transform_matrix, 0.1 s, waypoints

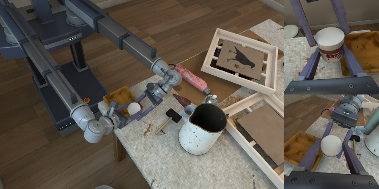R 781 94 121, -24 87 -43, 95 29 6, 59. L 779 107 70, -7 -76 -65, -100 5 4, 56. Camera 1154 -192 873, -45 39 -81, 57 82 8
right matrix: -0.177 0.954 -0.242 0.781 0.401 0.294 0.868 0.094 0.899 0.056 -0.434 0.121; gripper: 0.059
left matrix: -0.002 -0.998 -0.068 0.779 -0.649 0.053 -0.759 0.107 0.761 0.043 -0.648 0.070; gripper: 0.056

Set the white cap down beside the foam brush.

right matrix: -0.302 0.875 -0.377 0.781 0.334 0.468 0.818 0.094 0.893 0.121 -0.434 0.122; gripper: 0.049
left matrix: -0.068 -0.971 -0.228 0.779 -0.658 0.216 -0.721 0.107 0.750 0.101 -0.654 0.069; gripper: 0.046
